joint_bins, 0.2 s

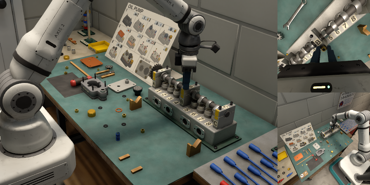R joints 7 31 97 0 52 -151, 611 -69 153, 0 1 -100, -60 -80 0, 20. Torso joints 483. Base. Camera -135 -857 709, 50 72 -48, 83 -56 1

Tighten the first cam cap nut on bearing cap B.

128 128 128 128 128 122 14 128 128 128 128
